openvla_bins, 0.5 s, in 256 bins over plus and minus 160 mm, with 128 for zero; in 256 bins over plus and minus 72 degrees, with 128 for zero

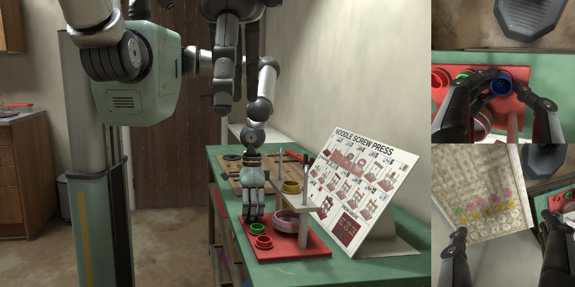R 19 -60 394, 0 97 22, 15 -22 96, 126, tips 0 -75 145, 23 74 147, 0 74 147, -23 74 147. L 108 211 984, -1 99 10, -4 -10 99, 35, tips 0 24 145, 23 -19 145, 0 -28 147, -23 -18 145. Base. Camera 469, -1 -98 -22

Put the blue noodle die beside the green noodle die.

128 128 128 128 128 128 255 128 128 128 128 128 128 128 128 128 128 128 128 128 131 127 136 128 128 40 128 128 128 128 128 128 128 128 128 128 128 128 128 128 128
